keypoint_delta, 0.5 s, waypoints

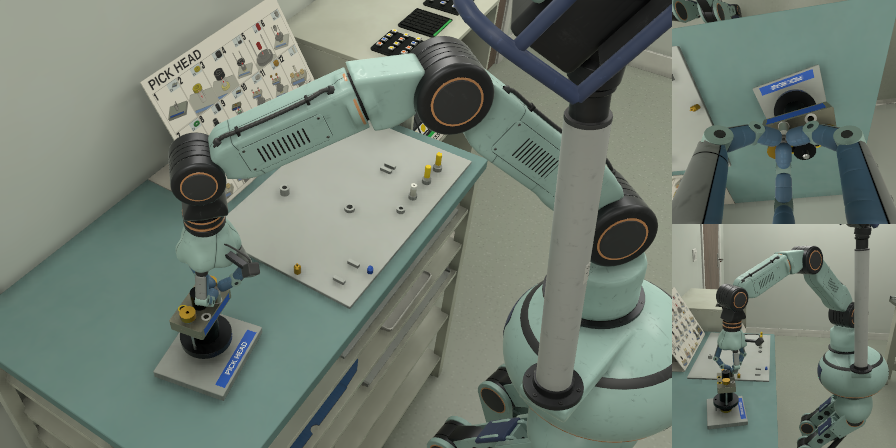R -182 880 739, -1 100 0, -94 -1 -34, 7, tips 0 -12 132, 10 6 133, -10 5 133. Base. Camera 1041, 1 70 71, 100 -1 0

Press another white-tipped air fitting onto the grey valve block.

R500499500509499503492499497t500496500i504502500m496502500 B500500500
